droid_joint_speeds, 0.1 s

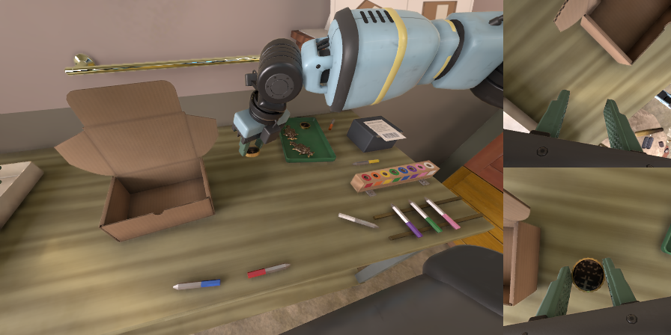R joints 148 35 -109 105 93 -66 51, 570 -128 135, 31 13 -94, 32 -95 -2, 40. L joints 141 56 -87 90 108 -101 -21, 540 329 214, 0 -17 -99, -86 -51 9, 45. Torso joints 289. Base. Head -17 46. Camera 226 -24 431, 67 -20 -72, -29 -96 0

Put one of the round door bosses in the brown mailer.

[0.01, -0.79, 0.12, -0.34, 0.21, -0.21, 0.77, 0.76, 0.00, 0.00, 0.00, 0.01, 0.00, 0.00, 0.01, 0.59, 0.003, 0.000, 0.000, 0.00, 0.00, 0.00]
